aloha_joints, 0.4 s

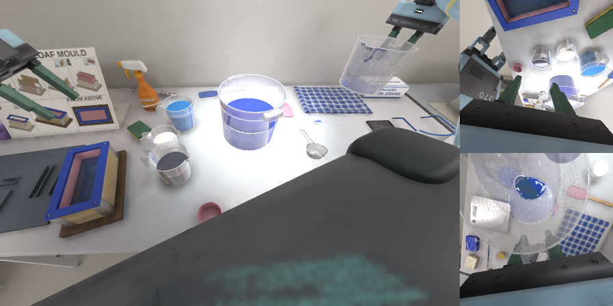R joints 136 67 -105 37 96 -116 -123, 390 -686 293, -3 22 -98, 100 8 -2, 35. L joints 115 28 -81 58 124 -104 98, 540 158 300, -28 -45 -85, 84 -54 1, 59. Torso joints 487. Base. Head -26 52. Camera 120 -34 504, 56 -27 -78, -44 -90 0
[2.004, 0.485, -1.408, 1.021, 2.157, -1.818, 1.710, 0.54, 2.372, 1.168, -1.828, 0.640, 1.674, -2.025, -2.151, 0.32, 0.487, 0.000, 0.000, 0.000, -0.450, 0.902]

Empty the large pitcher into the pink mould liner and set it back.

[2.003, 0.486, -1.408, 1.017, 2.157, -1.819, 1.706, 0.54, 2.373, 1.167, -1.827, 0.643, 1.675, -2.027, -2.146, 0.23, 0.487, -0.019, -0.041, -0.041, -0.449, 0.902]
